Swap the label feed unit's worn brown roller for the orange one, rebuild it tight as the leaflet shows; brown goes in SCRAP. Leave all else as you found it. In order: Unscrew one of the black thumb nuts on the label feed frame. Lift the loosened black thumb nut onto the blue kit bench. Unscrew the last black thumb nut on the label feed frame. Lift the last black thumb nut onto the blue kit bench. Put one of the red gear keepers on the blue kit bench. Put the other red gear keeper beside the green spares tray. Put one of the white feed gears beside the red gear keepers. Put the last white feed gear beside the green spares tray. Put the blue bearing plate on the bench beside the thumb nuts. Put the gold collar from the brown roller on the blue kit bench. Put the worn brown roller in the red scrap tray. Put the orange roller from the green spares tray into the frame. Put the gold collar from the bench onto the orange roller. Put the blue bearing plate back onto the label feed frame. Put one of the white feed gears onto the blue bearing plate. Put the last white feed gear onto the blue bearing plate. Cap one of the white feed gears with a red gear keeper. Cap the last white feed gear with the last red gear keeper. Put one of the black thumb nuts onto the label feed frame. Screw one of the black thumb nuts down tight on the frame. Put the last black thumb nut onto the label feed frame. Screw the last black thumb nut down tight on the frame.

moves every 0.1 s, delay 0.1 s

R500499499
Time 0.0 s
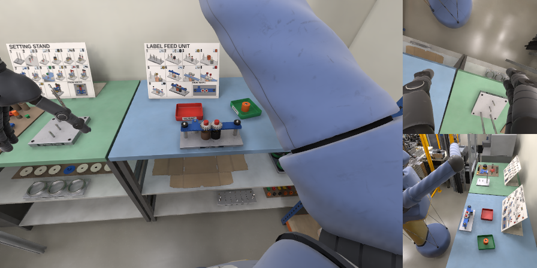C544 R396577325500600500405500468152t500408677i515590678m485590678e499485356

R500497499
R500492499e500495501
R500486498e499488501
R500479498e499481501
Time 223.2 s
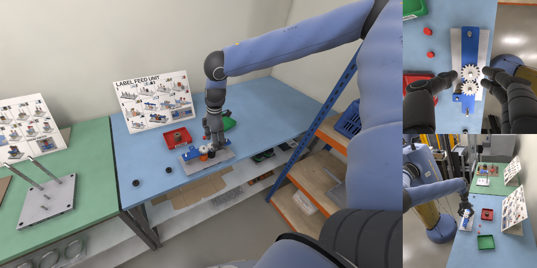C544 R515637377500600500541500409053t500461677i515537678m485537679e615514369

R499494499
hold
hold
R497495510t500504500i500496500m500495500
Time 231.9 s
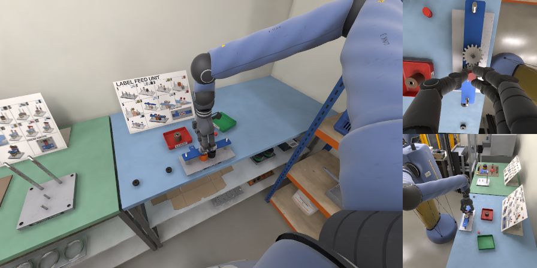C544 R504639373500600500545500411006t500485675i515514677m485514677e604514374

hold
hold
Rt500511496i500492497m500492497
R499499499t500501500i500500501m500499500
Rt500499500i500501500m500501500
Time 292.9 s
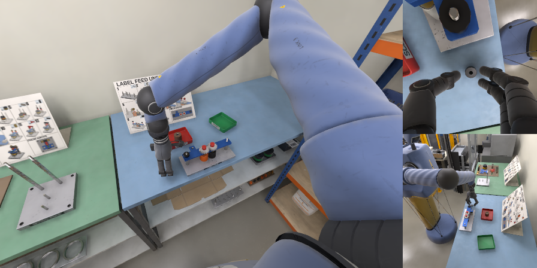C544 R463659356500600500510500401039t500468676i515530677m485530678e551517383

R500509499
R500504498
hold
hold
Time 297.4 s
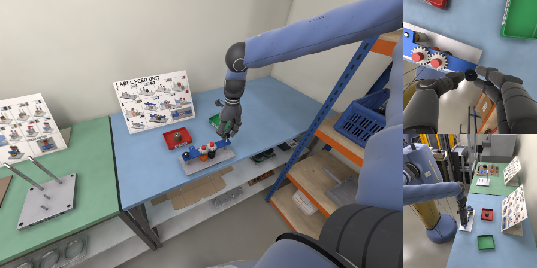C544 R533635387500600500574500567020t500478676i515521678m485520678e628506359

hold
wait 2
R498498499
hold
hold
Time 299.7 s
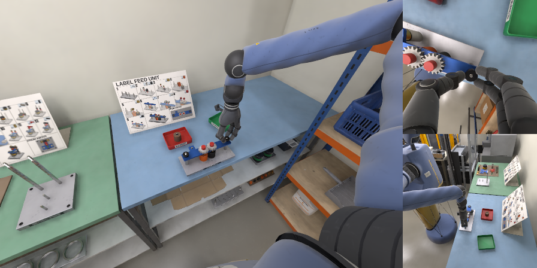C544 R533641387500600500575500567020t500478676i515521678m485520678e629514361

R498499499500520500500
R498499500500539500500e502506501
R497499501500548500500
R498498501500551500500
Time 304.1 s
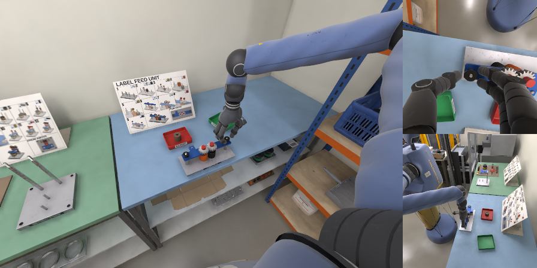C544 R534640388500600500419500441034t500471677i515527678m485527678e632519361

R498499500500452500500
R498498499501453500500e502504500
R498498498500453500500
R499498498500452500500
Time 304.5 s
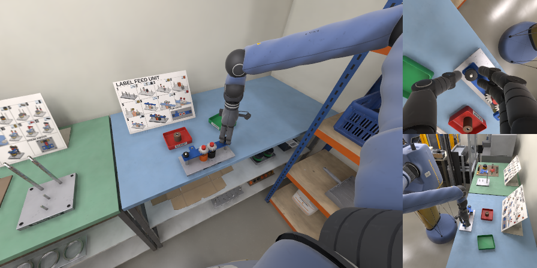C544 R533641388500600500476500403034t500471677i515527678m485528678e631518361

R498498499500452500500e499496500
R498499499501452500500
R498498498501451500500e499495499
R498499497500451500500
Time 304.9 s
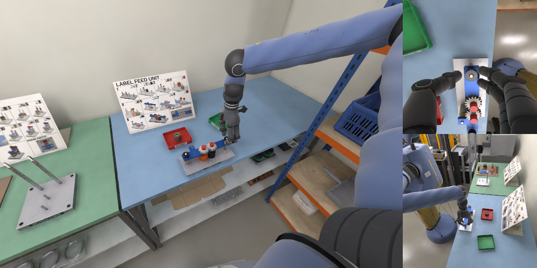C544 R533641388500600500544500410034t500471677i515527678m485528678e630517361

R498498498500451500500e500495499
R499499498500451500500
R499498498500452500500
R499498497500452500500e500497499
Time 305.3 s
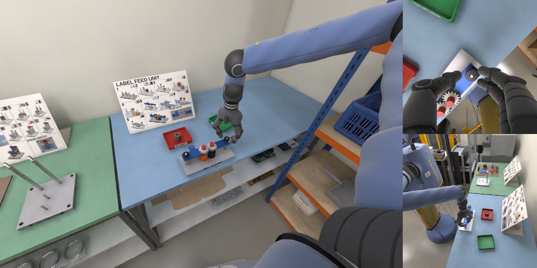C544 R533641388500600500592500462034t500471677i515527678m485528678e629514361

R499498497500451500500
R500499497500451500500e501494498
R500499497500453500500
R500498498500467500500
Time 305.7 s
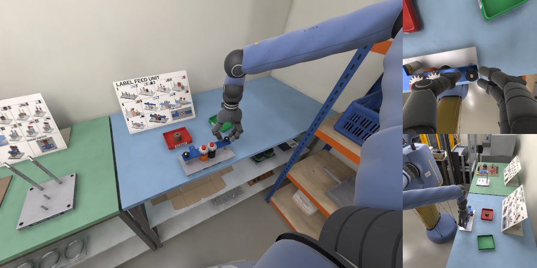C544 R533641387500600500595500531034t500471677i515527678m485528678e628512361

R500498499500486500500
hold
hold
R499499498t500503500i500498500m500498500
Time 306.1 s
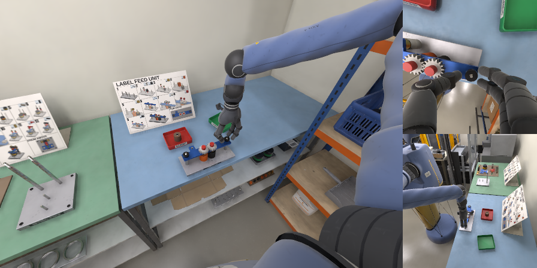C544 R533640387500600500582500557034t500471677i515527678m485528678e628511361

R499500498t500505500i500496500m500495500e504510501
Rt500505500i500496500e507515501
R500500499t500505500i500496500m500495500
R499500499t500505500i500496500m500495500e503509501
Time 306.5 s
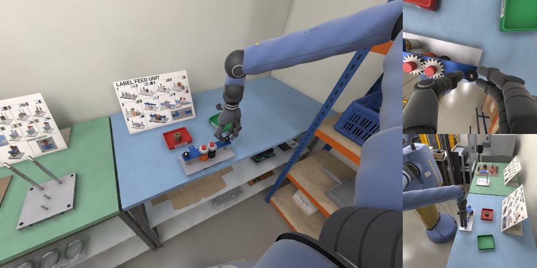C544 R533641387500600500582500557026t500476677i515524678m485524678e629514361

R499500499500503500500i500496500
R499499499500519500500t500501500i500499500m500499500
R499499500500538500500t500504498i500498499m500497498
R499500500500547500500t500507497i500496498m500495498e503507500
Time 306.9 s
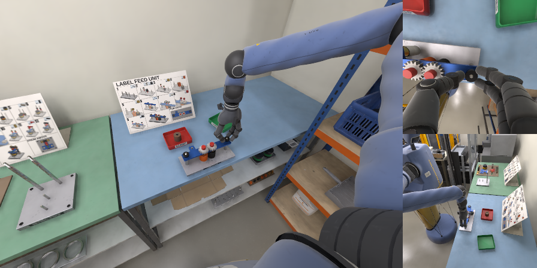C544 R533641387500600500591500541022t500478677i515522678m485522679e630516361

R499499500500549500500m500494498
R499498500500549500500t500507498i500495499
R499499499500548500500m500494498e503506500
R500499499500547499500e501499500
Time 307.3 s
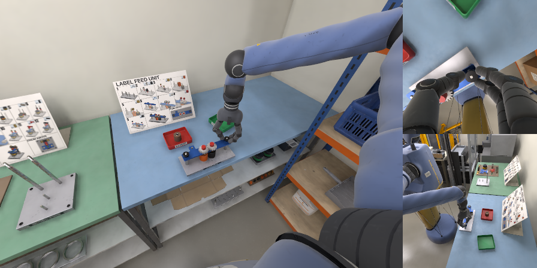C544 R533641388499600500596500472020t500479676i515521678m485521678e631519361

R500498499500547499500e499497500
R500499499500548500500
R500499499500549500500e504505499
R500499499500549500500
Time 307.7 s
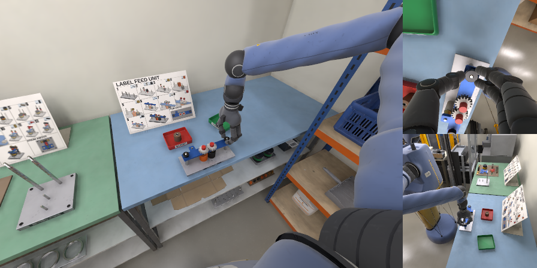C544 R533641388500600500556500417020t500479676i515521678m485521677e631519361

R500499499500549499500
R500499498500549500500e504507499
R500499498500549500500
R500498498500549500500
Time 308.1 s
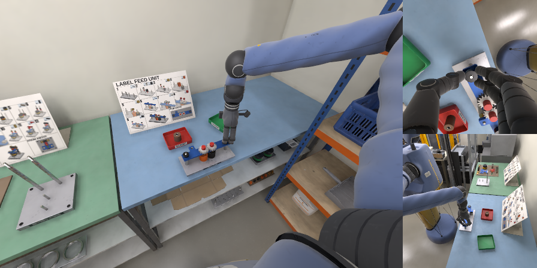C544 R534641388500600500488500401020t500479676i515521678m485521677e631521361

R500499498500549500500e503505499
R499499498500549500500
R499498497500549500500
R499499497500549500500e502508500
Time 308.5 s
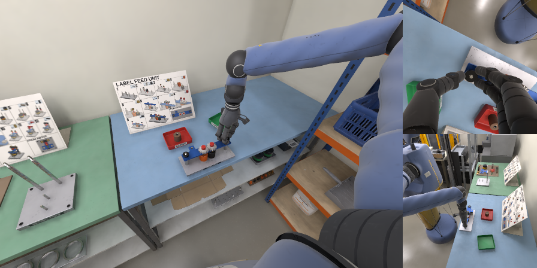C544 R534641388500600500426500433020t500478677i515521678m485520677e632522361

R499499497500548500500
R499498497500548500500e503504499
R499499497500549500500
R498499498500549500500
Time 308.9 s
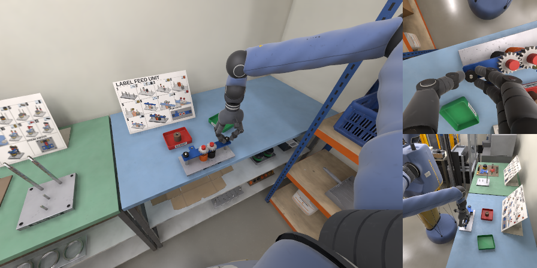C544 R534641387500600501400500497020t500478677i515520678m485520677e633524361

R498499498500549500500e503507500
R498499498500549500500
R498499498500549500500e502505500
R498499498500538500500
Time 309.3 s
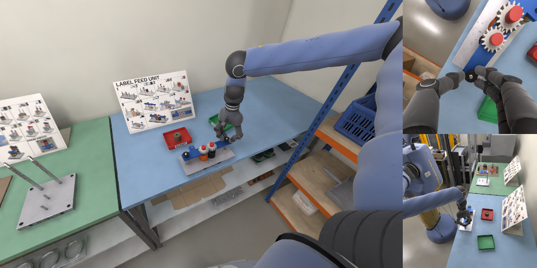C544 R534642387500600500422500563019t500478677i515520678m485520677e633526362

R499498498500519500500
hold
hold
Rt500505498i500498499m500497499e502496498
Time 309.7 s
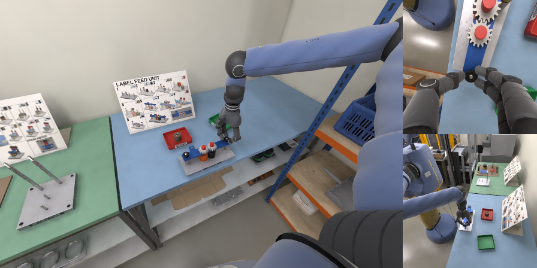C544 R534642387500600500441500581020t500478677i515520678m485521677e633527362

R499497499500498500500t500502500i500499500m500499500e500490498
R499497499500485500500t500499500i500501500m500501500e498486498
R499497499500471500500t500498500i500502500m500502500
R500497499500463500500t500497500i500503500m500503500e501495498
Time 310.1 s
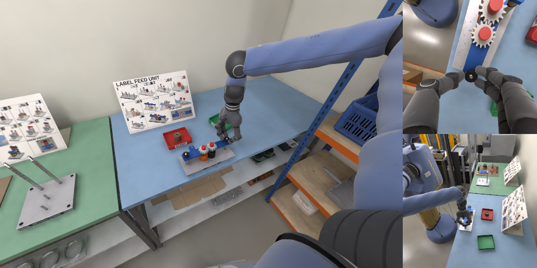C544 R534641387500600500430500572022t500477677i515521678m485522678e632523361

R500498500500458500500t500496500i500505500m500504500
R500498500500454500500t500495500i500505500m500506500e501498499
R500498500500452500500m500503500
R499498500500451500500m500502500e501496499
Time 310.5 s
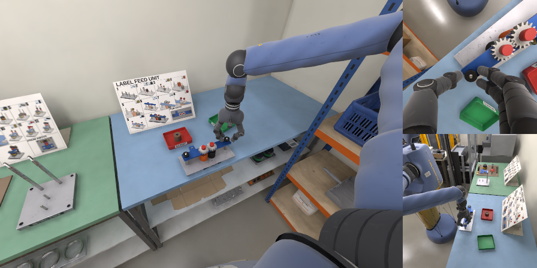C544 R534641387500600500401500517032t500472677i515526678m485527678e632521361

R499499500500451500500i500501500
R499498500501451500500e499495499
R499499500500451500500
R498498500500452500500
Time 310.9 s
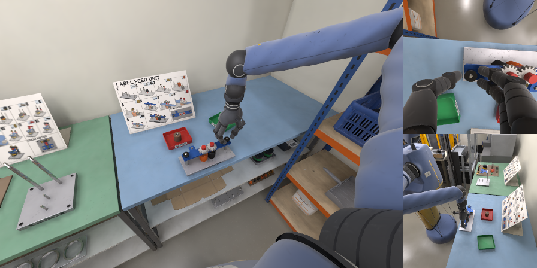C544 R534641388500600500414500448034t500471677i515527678m485527678e631519361

R499498499500453500500
R499498499500453500500
R498498499500452500500
R498499499501452500500
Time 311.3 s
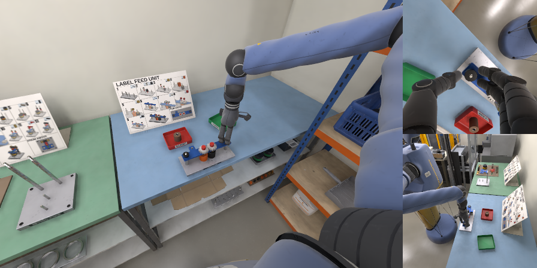C544 R534641388500600500467500406034t500471677i515527678m485527678e631518361

R498499499501452501500e501497498
R498498498500451500500
R498497498500451500500
R498498498500451500500e499497500
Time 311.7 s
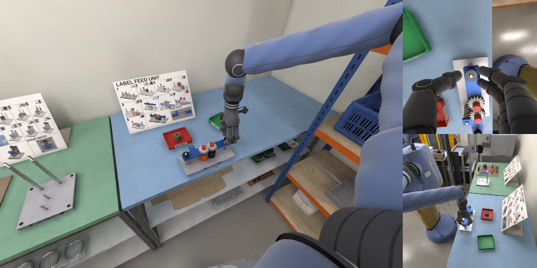C544 R533640388500600500537500407034t500471677i515527678m485527678e630516361

R499499498500451500500
R498499498500451500500e500494499
R498499498500452500500
R499498498500452500500
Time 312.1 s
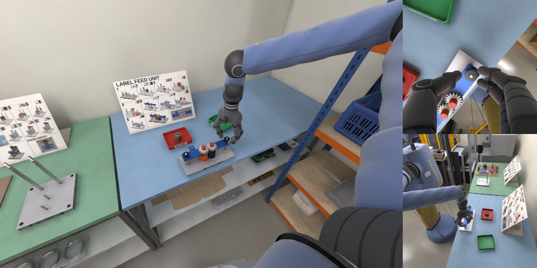C544 R533641388500600500588500453034t500471677i515527678m485527678e629514361

R500498497500451500500e502496498
R500498497500451501500
R499498497500451501500e500495498
R500499497500453500500
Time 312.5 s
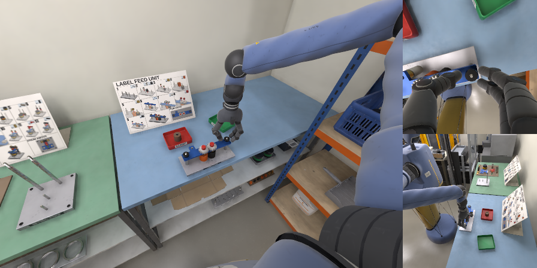C544 R533641387500600500597500522034t500471677i515527678m485527678e628512361

R499498498501467500500
hold
hold
R500499499500500500500
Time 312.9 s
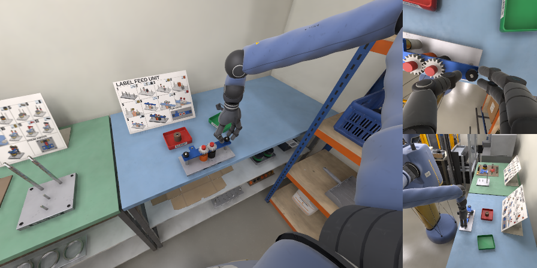C544 R533641387500600500582500557034t500471677i515527678m485527678e628510360

hold
hold
Rt500504499i500498500m500498500
R499499499t500506499i500495500m500496500e504509501
R499500499t500506500e504514502
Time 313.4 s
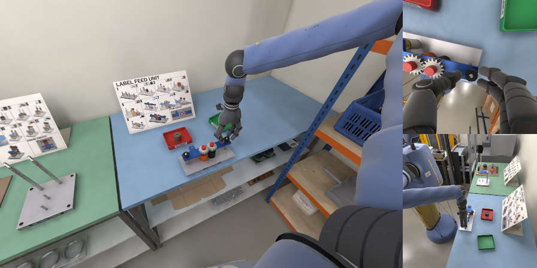C544 R533641387500600500582500557033t500471677i515527678m485527678e628510360

Rt500505500i500495500m500496500e505514501
R500500499t500504500i500495500m500496500
R499500498500503500500m500496500
R499499498500520500500t500501500i500499500m500499500
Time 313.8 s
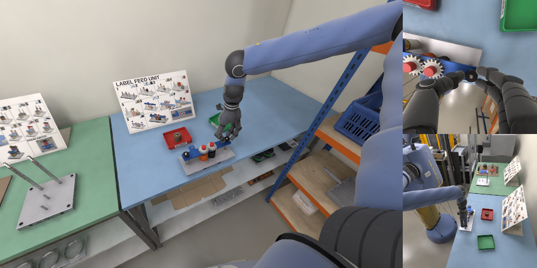C544 R533641387500600500582500557022t500478677i515522678m485523678e629514361

R499499499500538500500t500503499i500498499m500499499
R499499500500547500500t500506498i500495498m500496498e502508501
R499499500500549499500t500508497i500494498m500494498
R499499500500549499500
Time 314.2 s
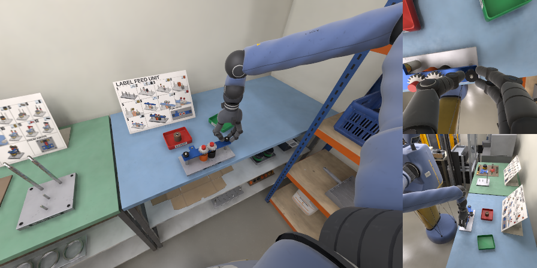C544 R533641387500600500599500516021t500478677i515521678m485522678e630516361

R499499500500549500500i500494498e504507500
R500498500500549500500
R500498499500548500500
R500499499500547500500e501501499
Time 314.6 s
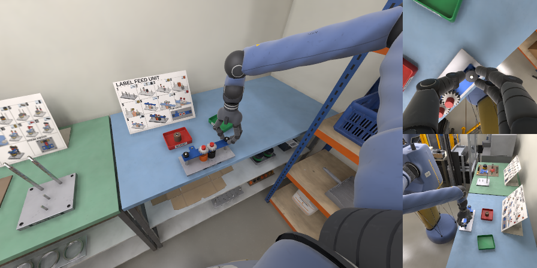C544 R533642388500600500585500447020t500479676i515521678m485522677e630519362

R500499499500547500500e501496498
R500498499500548500500
R501498498500549500500e503506499
R501499498500549500500
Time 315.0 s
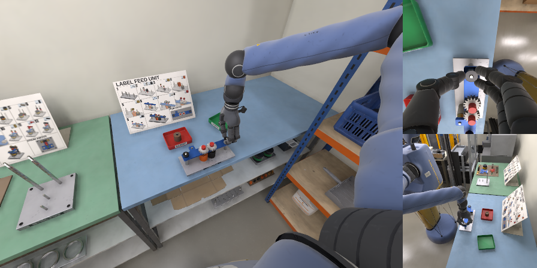C544 R533641388500600500532500405019t500479676i515521678m485521677e631518361

R500498498500549499500
R500498498500549499500e504507500
R500499498500549500500
R500498497500549500500e503505499
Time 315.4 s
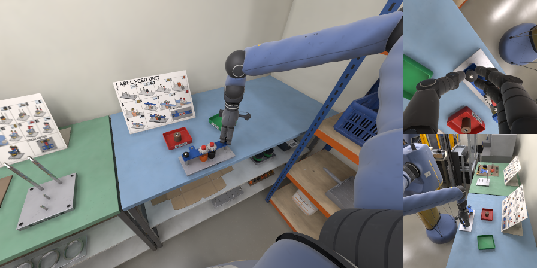C544 R534642388500600500462500407019t500479676i515521678m485521677e632521361

R500498497500549500500
R499499497500548500500e502506500
R499499497500548500500
R499498497500549500500e504505499
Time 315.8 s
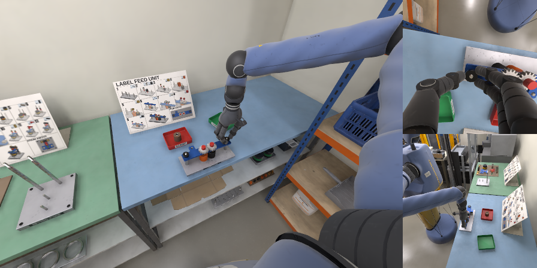C544 R534642388500600500411500454020t500479676i515521678m485521677e633523361

R499498497500549500500
R498498497500549500500e502506500
R498499497500549500500
R498499497500549500500e502505500
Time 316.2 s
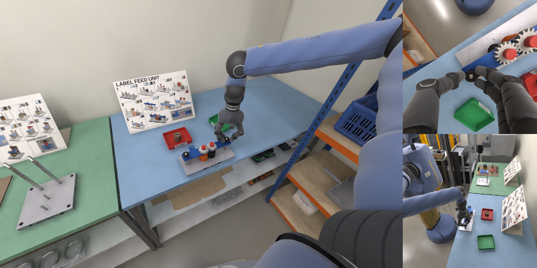C544 R534642387500600500403500524020t500479676i515520678m485521677e633524361

R498498497500549500500
R498498498500538501500
R498499498500519501500
R499498498500505500500
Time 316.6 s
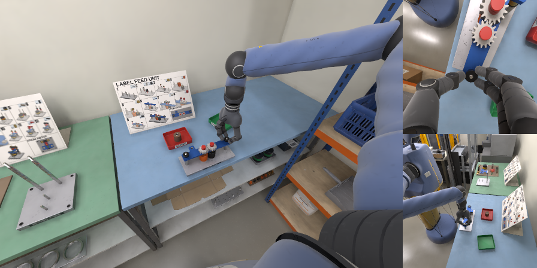C544 R534642387500600500438500578020t500479676i515520678m485521677e634526361

R498498499
hold
Rt500504499i500497500m500498500e501498499
Rt500501500i500501500m500501500e499493499
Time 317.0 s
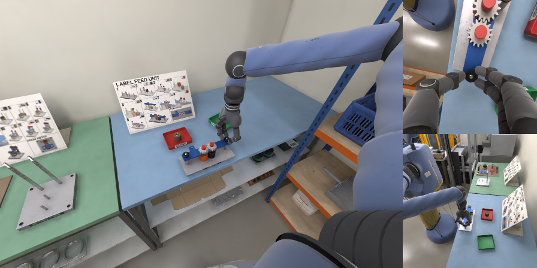C544 R534642387500600500442500581020t500479676i515520678m485521677e633527362

R499497499500491500500t500499500i500502500m500502500e498487498
R499497499500476500500t500497500i500503500m500503500e500486497
R499497499500465500500t500496500i500504500m500504500
R500498499500459500500t500495500i500504500m500504500e502496498
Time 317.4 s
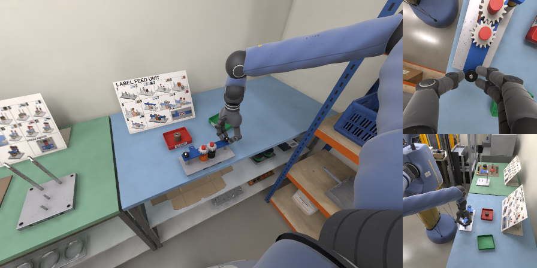C544 R534641387500600500430500571024t500477677i515522678m485523678e632521361

R501498500500455500500i500504500
R500498500500452500500t500497500e501497499
R499499500500451500500
R499498500500451500500e500495499
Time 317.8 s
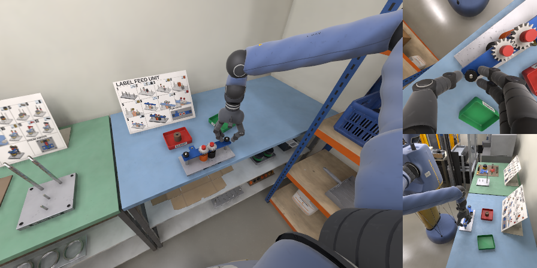C544 R534641387500600500401500515033t500472677i515527678m485527678e632520361

R499498500500452500500
R499498500501453500500
R499499500501453500500
R499498500500452500500
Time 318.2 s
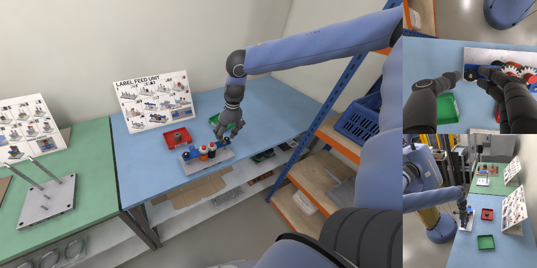C544 R534641388500600500415500448034t500471677i515527678m485527678e631518361

R499498500500452500500
R498498499500451500500
R498499499500451500500e499497500
R498498499500451500500
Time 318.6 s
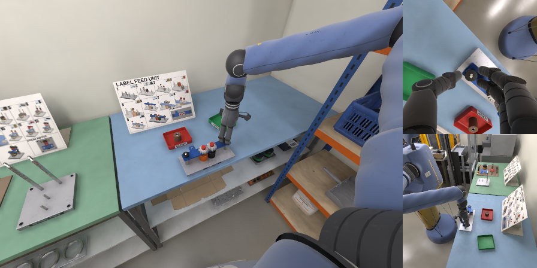C544 R534641388500600500469500405034t500471677i515527678m485527678e631518361

R498498498501452500500e499495499
R498498498501452500500
R498498498500451500500e499497500
R498498498500451500500e500495499
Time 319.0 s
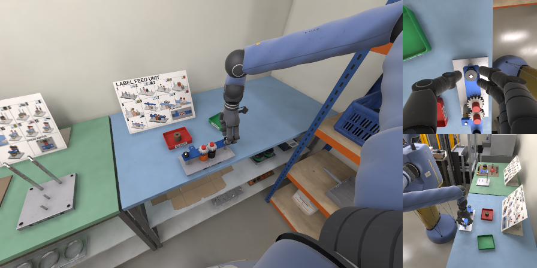C544 R533641388500600500538500407034t500471677i515527678m485527678e629515361

R498498498500451500500
R499499497500451500500e499496499
R499499497500452500500
R499498498500452500500e500496499
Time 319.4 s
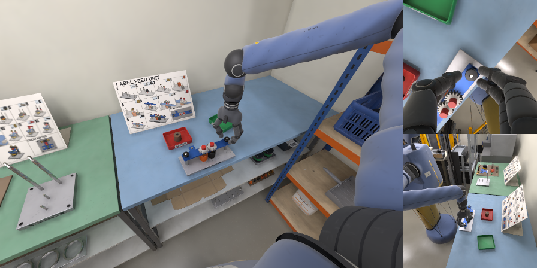C544 R533641388500600500589500455034t500471677i515527678m485527678e628512361

R499498498500451500500
R500498498500451500500e499495499
R500498497500451500500
R499498498500460501500
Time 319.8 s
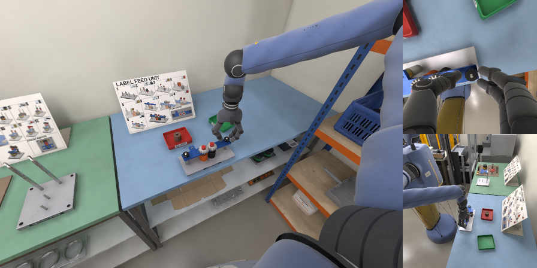C544 R533641387500600500597500524034t500471677i515527678m485527678e627510361

R499499498500479501500
hold
hold
Rt500504500i500497500m500497500
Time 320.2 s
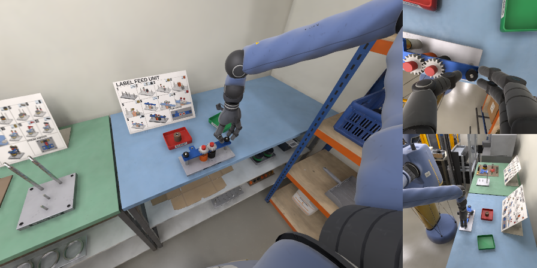C544 R533641387499600500582501557034t500471677i515527678m485527678e627510360

R499499499t500506500i500495500m500496500e503508501
R500500499i500495500e505512501
Rt500505500i500495500m500496500e505513501
R500500498t500504500i500495500m500496500
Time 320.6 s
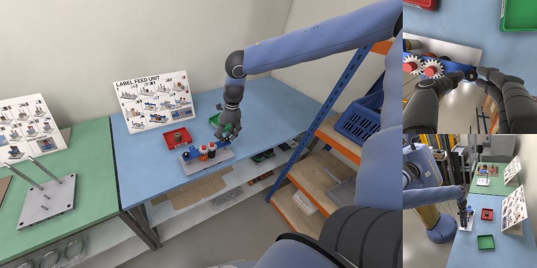C544 R533641387500600500582500557024t500477677i515523678m485524678e628512361

R499500498500503500500t500501500m500496500
R498500499500519499500t500502499i500499499m500499500
R498499499500537499500t500505498i500497498m500498499
R499499499500547500500t500508497i500495498m500496498
